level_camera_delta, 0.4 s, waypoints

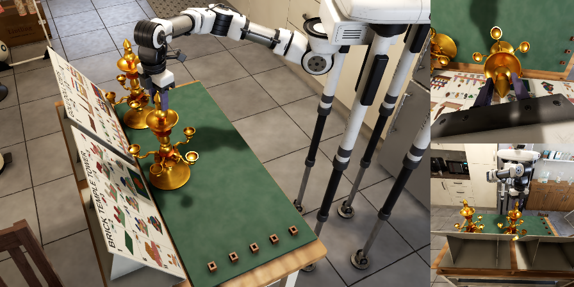R -174 714 887, 0 100 0, 70 0 -72, 39. Base. Camera 1058, -1 71 71, 100 1 0

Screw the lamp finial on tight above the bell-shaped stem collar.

R500500500500501500463 B500500500
